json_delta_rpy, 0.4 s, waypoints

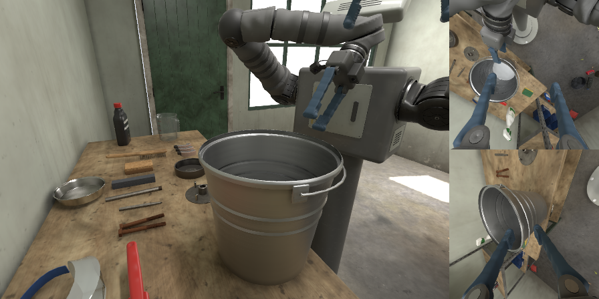R 328 53 292, 63 -5 -77, -77 2 -63, 46. L 331 171 491, 0 -1 -100, -20 98 -1, 124. Camera 846 324 426, -60 -72 -36, -76 64 -1

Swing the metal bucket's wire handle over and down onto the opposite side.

{"right": {"position": {"x": 5.5, "y": -0.1, "z": -11.1}, "rotation": {"roll": -1.9, "pitch": -1.2, "yaw": 2.5}}, "left": {"position": {"x": -0.2, "y": -0.2, "z": 0.1}}}
